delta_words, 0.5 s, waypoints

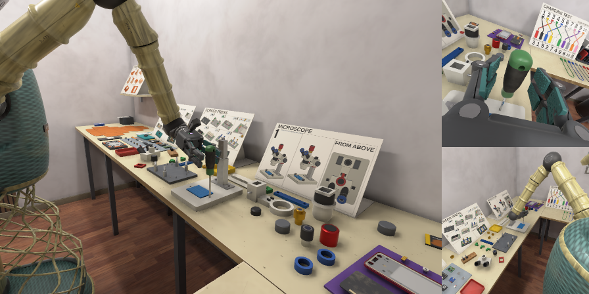R -38 229 741, 62 32 -72, -75 -2 -66, 61. Base. Camera 393, 0 25 97, 100 -2 0

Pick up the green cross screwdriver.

R right 2 up 3 near 2 tipaway 10 tipleft 9 B500500500
